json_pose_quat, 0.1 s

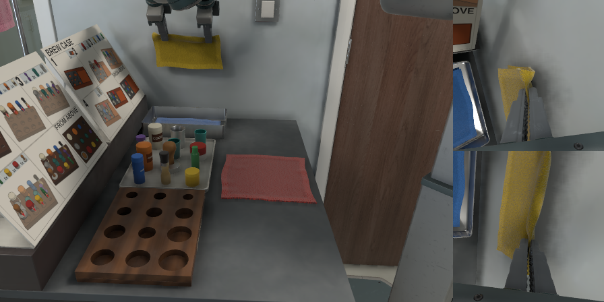R 784 58 314, 44 -42 -79, 58 -53 61, 5. L 892 175 318, 45 -42 -79, 58 -54 61, 5. Base. Camera -319 894 571, 68 -57 -46, -64 -77 1
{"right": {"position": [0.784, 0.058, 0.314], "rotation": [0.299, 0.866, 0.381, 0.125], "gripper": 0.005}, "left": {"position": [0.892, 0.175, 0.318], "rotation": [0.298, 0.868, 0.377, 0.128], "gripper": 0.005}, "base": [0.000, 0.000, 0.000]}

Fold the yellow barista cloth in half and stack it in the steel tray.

{"right": {"position": [0.784, 0.059, 0.288], "rotation": [0.300, 0.866, 0.380, 0.124], "gripper": 0.003}, "left": {"position": [0.892, 0.175, 0.292], "rotation": [0.300, 0.867, 0.377, 0.129], "gripper": 0.002}}
